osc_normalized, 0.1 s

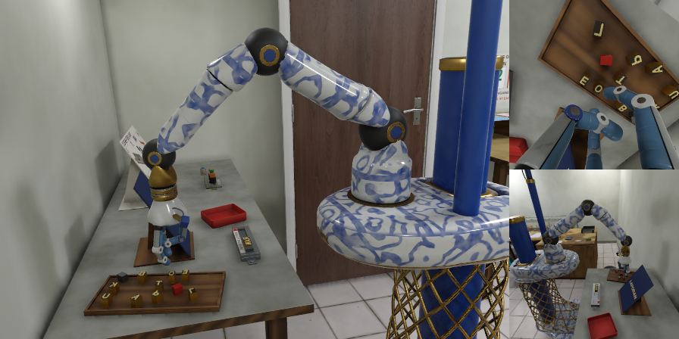R 581 -43 80, -1 -1 -100, 100 -7 -1, 36, tips 0 28 103, 21 13 147, -21 13 146. Base. Camera 536 836 523, -18 -95 -27, -98 20 -5

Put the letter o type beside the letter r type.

[0.003, 0.005, -0.032, -0.001, -0.003, -0.008, 0.49, 0.000, 0.000, 0.000, 0.000, 0.000, 0.000, 0.000, 0.000, 0.000, 0.000, 0.000, 0.000]
